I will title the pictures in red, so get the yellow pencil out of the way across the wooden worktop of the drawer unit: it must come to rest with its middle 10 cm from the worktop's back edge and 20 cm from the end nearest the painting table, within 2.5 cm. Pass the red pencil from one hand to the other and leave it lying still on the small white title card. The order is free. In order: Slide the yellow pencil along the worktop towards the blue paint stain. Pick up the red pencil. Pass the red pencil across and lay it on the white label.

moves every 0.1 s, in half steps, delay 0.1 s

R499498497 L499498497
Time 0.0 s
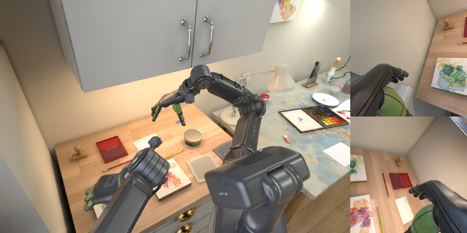C538 R498638416500600500403500523096t515488623i521606624m504606625r487607622l472604602e582630434 L465642332500600500597500478096t515512623i521394624m504394625r487393622l472396602e465604253

Rm500498500
Ri498500500m500481499r500489501l500498501
Ri496500500m500456485r500458494l502476507
Ri495500500m502445462r502437467l506446496
Rm502458456r503449447l507439468 L501500498
Ri498500500m502482469r502476456l505461455
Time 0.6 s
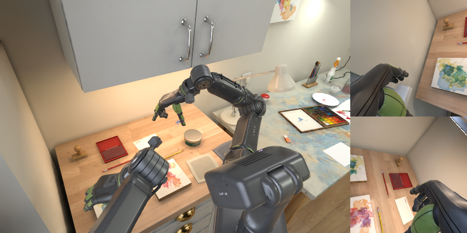C538 R498638416500600500403500523076t515488623i517605624m505553600r488551603l476563606e582630434 L465642332500600499597500478096t515512623i521394624m504394625r487393622l472396602e465604253

Rr501496479l501489465
Rm500499494l500501483
Rm500500495r500500498
Rr500501496l501500497 Lm500502500
Li498500500m500519499r500511501l500502501
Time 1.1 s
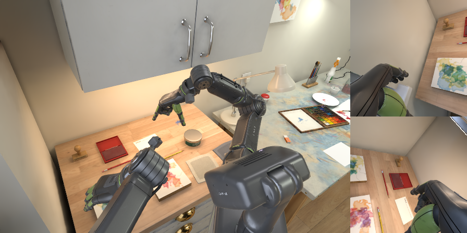C538 R498638416500600500403500523072t515488623i516605624m506544575r490539569l478539561e582630434 L465643332500600499597500478096t515512623i521394624m504394625r487393622l472396602e465604253

Rr500500498 Li496500500m500544485r500542494l502524507
Rr500500499 Li495500500m502555462r502564467l506554496
Lm502541456r503551448l507561468
Li498500500r502524456l505539455
L499498497r501504479l501511465
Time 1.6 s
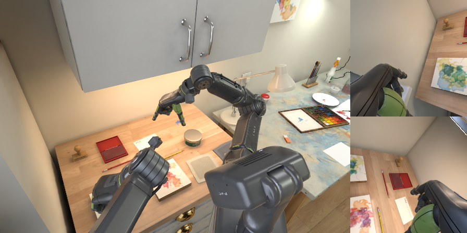C538 R498638416500600500403500523072t515488623i516605624m506544574r490540566l479539560e582630434 L465643332500600499597500478072t515512623i516396624m506454585r490460581l478458587e465604253

Lm500501493l500499483
Lr500500498
Lr500499496l501500497e514484496
Lr500499496e532460487
L501498498r500500498e547446484
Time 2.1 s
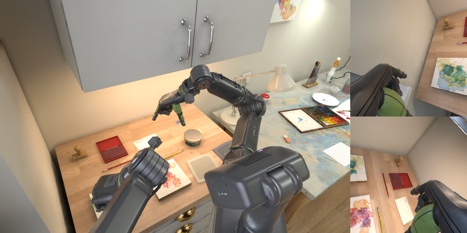C538 R498638416500600500403500523072t515488623i516605624m506544574r490540566l479539560e582630434 L465643332500600499597500478072t515512623i516395624m506457575r490460568l479461560e466602253

Lr500500499e554444488
Le557448490
Le560450493
Le562452499
Le564454502
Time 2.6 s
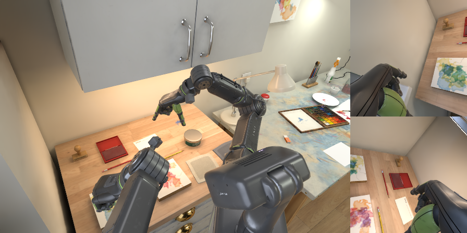C538 R498638416500600500403500523072t515488623i516605624m506544574r490540566l479539560e582630434 L465643332500600500597500478072t515512623i516395624m506457575r490460567l479461560e480589249

Le567460506
Le551472506
hold
hold
hold
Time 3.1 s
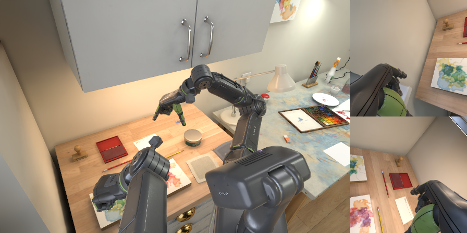C538 R498638416500600500403500523072t515488623i516605624m506544574r490540566l479539560e582630434 L465642332500600500597500478072t515512623i516395624m506457575r490460567l479461560e494580250

hold
L499496497
Re497506505 L501490498e501490503
Re494508508 L501484498e501484503
R499500497e492510511 L498482499e501480503
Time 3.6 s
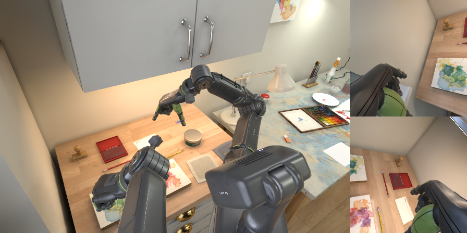C538 R498638416500600500403500523072t515488623i516605624m506544574r490540566l479539560e582630434 L465641332500600500597500478072t515512623i516395624m506457575r490460567l479461560e494579250

Re490512511 L496480498e501478503
Re489510512 L498474499e501474503
Re494504508 L499472497e499472502
R497498496e509488500 L499470497e499470502
Re523470492 L499470497e499468502
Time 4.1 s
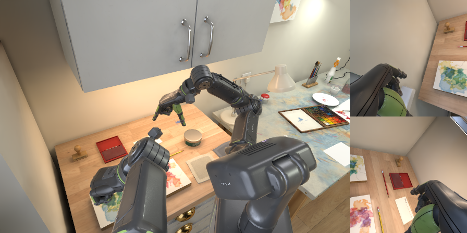C538 R498638416500600500403500523072t515488623i516605624m506544574r490540566l479539560e580632436 L465635332500600500597500478072t515512623i516395624m506457575r490460567l479461560e494573250

Re532460487 L499468497e501468503
Re532460487 L499470497e501470503
Re527462487 L501470498e501472503
R498496499e523466490 L501472498e501474503
Re519470490 L499476497e501476503
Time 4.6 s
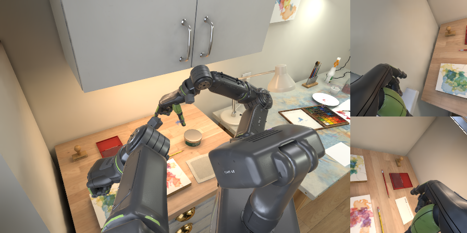C538 R498638416500600500403500523072t515488623i516605624m506544574r490540566l479539560e586623434 L465627332500600500597500478072t515512623i516395624m506457575r490460567l479461560e494565250

Re515476492 L499480497e499480502
L499484497e499484502
L499488497e501490503
Le501494503
hold
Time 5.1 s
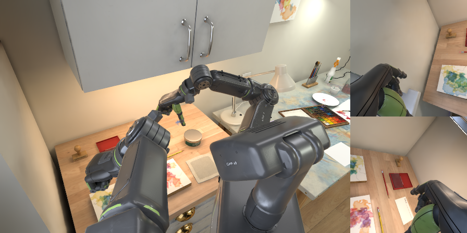C538 R498638416500600500403500523072t515488623i516605624m506544574r490540566l479539560e589617432 L465623332500600500597500478072t515512623i516395624m506457575r490460567l479461560e494560250

hold
R501500498t500501500i500499500
R504512502497506501500t500512501i500489501
R506528505493514501500t500512501i500488501
R510548507490522502500t500513499i499485495
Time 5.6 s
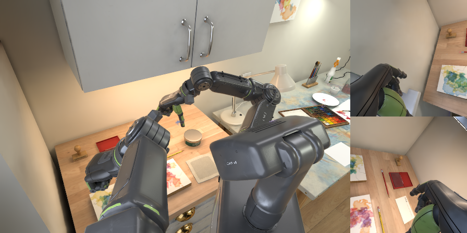C538 R498640417500600498403500526062t515494624i516598625m506544574r490540566l479539560e591616431 L465623332500600500597500478072t515512623i516395624m506457575r490460567l479461560e494560250

R513562509486526504500t500511494i500486488
R516568513484530505500t500513486i500486483
R515572515482532504500t500511485i501489488
R515576515483532502500t501511488i501490494
R516576513483532502500t501512494i501490499
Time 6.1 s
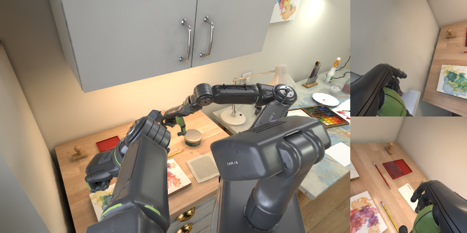C538 R502658420495599484413503550031t516514610i516576608m506544574r490540566l479539560e601613424 L465622332500600500597500478072t515512623i516395624m506457575r490460567l479461560e494560250

R516576513485532503500i501495500e514498487
R516574513485532503500t501504499i501495500e508504493
R514570512485530503500
R514564512486528501500i500498500
R511550508490522502500t500502500
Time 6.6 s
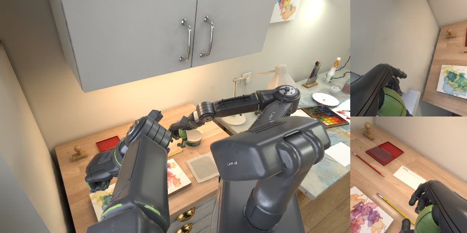C538 R506678423485595472431511571017t517524606i518567608m506544574r490540566l479539560e605612421 L465622332500600500597500478072t515512623i516395624m506457575r490460567l479461560e494560250

R506534505493514501500t500503500
R502516501t499500500i500498499
R500504500500502500500t500503499i501495498m500500498r500500498l500500498
Rt500501500i500498500m501500500r500500499l500500499
Rt501505499i501497499m500500498r500500498l500500498
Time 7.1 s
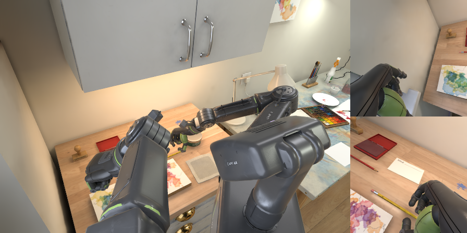C538 R507685425482593469438514577012t517526606i518564607m506544573r490540565l479539559e604613421 L465622332500600500597500478072t515512623i516395624m506457575r490460567l479461560e494560250

Rt500500501i499503501m500500501r500500501l500500501
hold
R499496497
R497496496
R497496496
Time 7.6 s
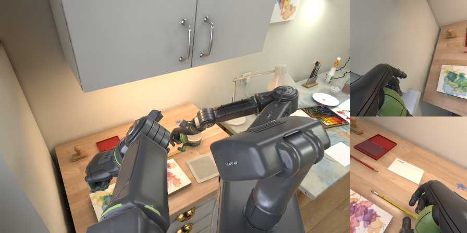C538 R507685424482593469438514577013t517527607i517566608m506544574r490540566l479539560e604613421 L465622332500600500597500478072t515512623i516395624m506457575r490460567l479461560e494560250

hold
hold
hold
R495518504
R490536511
R486548513500498500500
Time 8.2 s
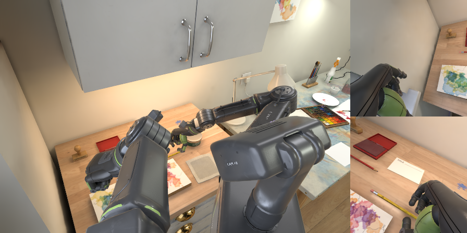C538 R507687425482593469437513577013t517527607i517567608m506544574r490540566l479539560e604613422 L465622331500600500597500478072t515512623i516395624m506457575r490460567l479461560e494560250

R487548511
R492540507
R497530501
R498526499
R499522497
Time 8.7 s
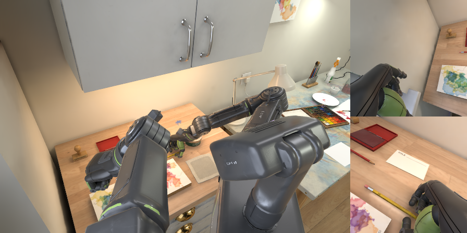C538 R505698427482593468437514576013t517527607i517567608m506544574r490540566l479539560e598617427 L465622332500600500597500478072t515512623i516395624m506457575r490460567l479461560e494560250

R501512498
hold
hold
R502504496t501505500i500498503 Lt500495501i500505501
R502502496i500498502 Lt500488501i500511501
Ri500497502 Lt500487501i500513501
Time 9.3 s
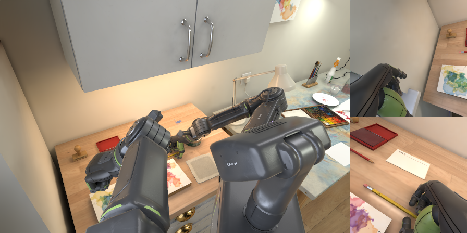C538 R504699428481593469437512576011t517528607i518565606m506544574r490540566l479539560e597618428 L465622331500600500597500478070t515511623i516396624m506457575r490460567l479461560e494560250

Rt500503500i500496501 Lt500488498i499513494
Lt500490493i500513487
Rt500502500i500496501 L498500499t500487484i500513483
Rt500502500i500496501 L494510511503504499500t500490485i501510488e478510507
Rt500502500i500496501 L491520522504508500500t501489489i502510495e459520513
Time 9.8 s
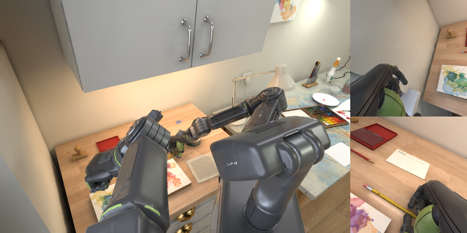C538 R504699428481593469437513577003t518534607i518559607m506544574r490540566l479539560e597618428 L465622332500600500597500478037t516490617i515420613m506457575r490460567l479461560e494560250

Rt500503500i500496501 L486530531507510499500t501489495i501510499
Ri500496501 L482536538507512499500t501490498i500505500
Rt500503500i500496501 L480542546507516499500t500497500i500505500
R501502498499498497500t500499499i500500499 L479548552510518498500
R498502508499492497500t500502497i500498498m500500499r500500499l500500499 L477550553512518499500t500501500i500502500
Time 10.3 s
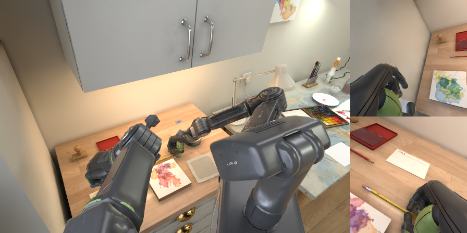C538 R504699428481593469437513577000t518536607i519554608m506543574r490540566l479539560e597618428 L461631341501600505595501468016t517475606i517431608m506457575r490460567l479461560e484565255

R492500523499484497500t501504496i501497497m500500497r500500497l501500497e493496505 L477550553512518499500t501498500
R487498543498476499500t501505497 L478550554512518499500t501497500
R483500554498468499500t501506498i501496499m500500497r500500497 L477550556513518498500t500500499i500502499m500500499
R483500561500466500500t500505499m500500497r500500497l501500498 L477550553512516499500t500498499i501504499m500500498r500500498l500500498
R483498563500466500500t500505498i500496498m500500497l500500498 L478548550512516499500t500499500i500501500m501500500r500500499l500500499e474536536
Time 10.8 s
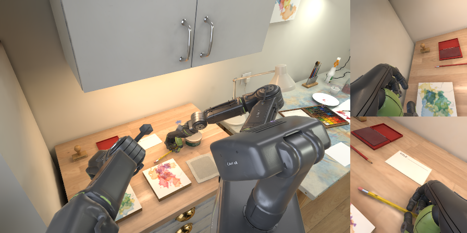C538 R502699436488593466425514564000t518536605i519553607m506544571r490540563l479539557e593616430 L456645357504599514588503452014t517474607i517433608m506457574r490460567l479461560e474574264

R488498570500466500500t500506497m500500497r500500497l500500498 L480548551512518499500t500497499i500502499m500500499r500500499l500500499
R494500576498464499500m500500497r500500497l500500498 L478548554512518499500t500499500i499498500m500500501r500500501l500500501
R504498579500468500500m500500497l500501498 L477550556512518499500
R513498579500474500500m500500497r500501497l500501498 L477550553512518499500i500498501
R524498578500484500500 L477550553512518499500e465572531
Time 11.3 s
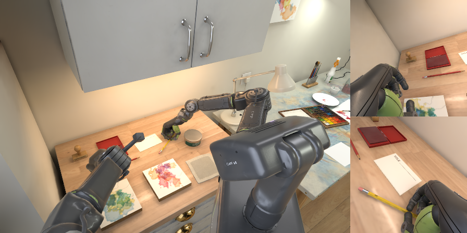C538 R500699456499593464409514539000t518537606i519553607m506544566r490540559l479540554e586624435 L450659372508597523579508439012t517472606i517434607m506457574r490460566l479461559e466587274

R533498574t501505498i501495497m500501498l500501498 L478548554512516499500e460592529
R540498573501504498500 L478550554512516499500e462604525
R543498572501514498500r499501499l500501499 L478550554512518499500e472608528
R535498575500522500500 L478548554512518499500e482608529
R524498578500526500500 L479546552512516499500e492610532
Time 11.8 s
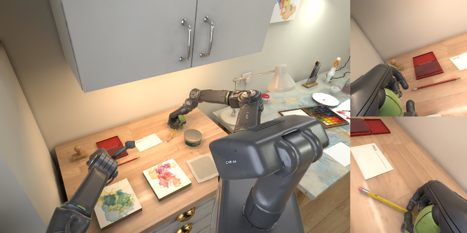C538 R508699477500593464408514537000t518537606i519553607m506545563r490541557l478541551e581627437 L444673388514595530567513427012t517472606i518433608m506457574r490460566l479461560e456611281

R508496579500526500500r500502499 L480540546512514499500e501598532
R492496575500524500500t500504498 L483536536509512500500e509582530
R483496561503518499500t500503499i501496498 L487526529506510501500e514568530
R484496543503512499500t500504499i501495497 L490524524506508501500
R491496522t500503499i501496497 L495512513504504500500
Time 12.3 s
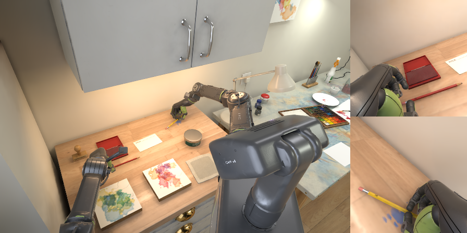C538 R509699498492593464418514555000t518537606i519553607m506545563r490543556l478542551e570632440 L439684400519592535557518420012t517472606i518433608m506457574r490460566l479461560e457635289

R497496505500502500500t500501499i500498498 L499502502
Rt500501500m500500501r500500502l501500501
Rm500500502r500499502l501499502
Rm500500503r500499503
hold
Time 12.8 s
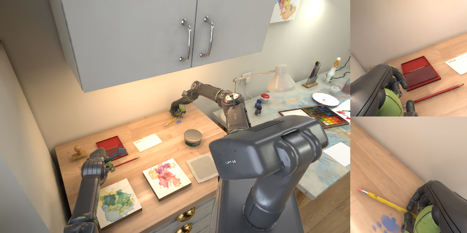C538 R508699501491593465419514557000t518536606i519553607m506545564r490542557l479541552e566634441 L438686402519591536556520419012t517472606i518433608m506457574r490460566l479461560e458638290

hold
R503496495 L504494497
hold
R504496497
hold
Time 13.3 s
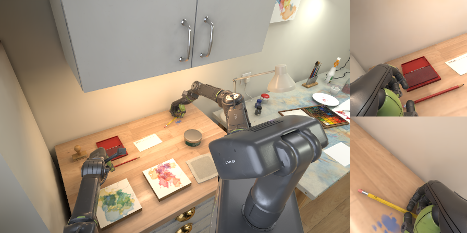C538 R508699501491593465419514557000t518536606i519554607m507545566r490542559l479541553e566634441 L438685402519591536556520420012t517472606i518433608m506457574r490460566l479461560e458638290

hold
R500494496i500498499 L502514505e510522515
R500492496t500501500i500499500 L501532514e520540526
Rt500498500i500502500 L501542516e523542533
Rt500495501i500504500 L499540515
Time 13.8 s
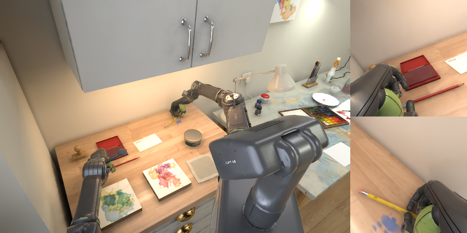C538 R508699501491593465419514557000t518536606i519554607m507545566r490542559l479541553e566633441 L439689404520591536556520419012t517472606i518433608m506457574r490460566l479461560e460642293

R502496496t500492500i499510500m500500501r500500501l500500501 L501536507
R503492495t499490501i498513500m500499504r500500502 L502528501
R503482495m500499505r500501503l500499502 L502522496
R502472496t500496499m500500505r500501503 L504518497
R502462496t500499499m500500504r500500502l500500502 L502510496
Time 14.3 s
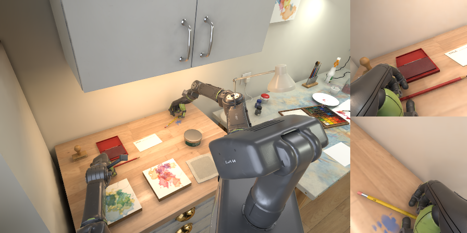C538 R508698501491593465419514557014t517526607i517567607m506544570r490542561l478540554e567633441 L438699407520591536556520419012t517472606i518433608m506457574r490460566l479461560e463649296

R502452496r500500502l500500502 L502508496
R502446496 L503506499500498500500
R499442497m500500501r500500502l500500502 L503506499t499501501
R499452497r500499501
R502466496l500500502
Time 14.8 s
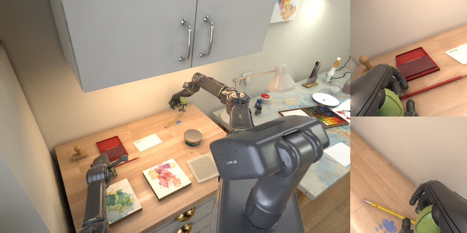C538 R508685501491593465419514557016t517525606i517568607m506544574r490542564l478540557e569631440 L438699407520591536556519420012t518472606i518433608m506457574r490460566l479461560e464649297

R502482496r500499501
R501492498 Lt499501501
Rr500499501
Rr500499501l501499501
R500496496 Lt499496501i500505500
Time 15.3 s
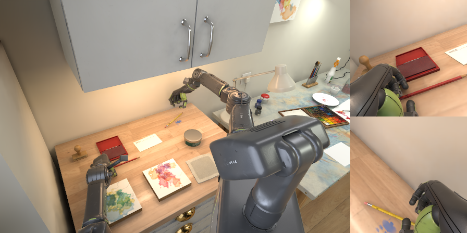C538 R508681501491593465419514557016t517525606i517568607m506544574r490541566l478540559e570631440 L438699407520591536556519420013t517473606i518433608m506457574r490460566l479461560e464649297

R493494483503502504500 L502504496t500495501
R487492468505502507500 L502502496t500495500i500505500
R483490455508502511500 Li501505500
R481488447510502512500 Li501505500
R476484438512502515500e560492480 L501504498t500498500i501506500
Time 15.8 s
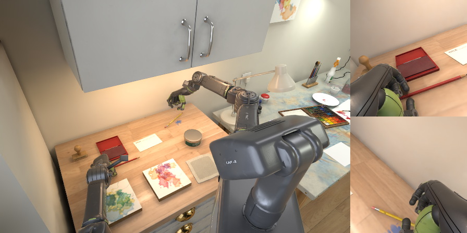C538 R505680494485594469419507559016t517525606i517568607m506544574r490540566l479539560e578629438 L438699407520591536556519420005t518469607i518440608m506457574r490460566l479461560e464649297

R471484430514502516500 Lt500497500i501506500
R468484424513502518500 Lt499496500i500505500
R468484424511502517500 Lt499496500i500505499
R468484424513502518500 Lt499496500
R468484424513504518500 Lt499497500
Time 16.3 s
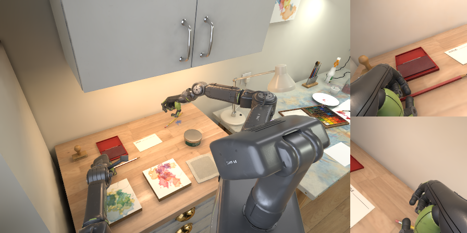C538 R496676476471594481421487560016t517525606i517568607m506544574r490540566l479539560e592625432 L438699407519591536556520420000t518465606i519447608m506457574r490460566l479461560e464649297

R468484424513504518500 Lt500500499
R468484427514502516500e515480488 L500500496t500498498i501505497m500499498r500499498l500500498
R468484427512502515500e513508493 L500494496t500495497i501507496m500500497r500500497l501500497
R469486430511502517500 L502484496m500500497r500500497
R469484430513502518500 L501478498t500495498i501506497m500500497r500500497l501499497
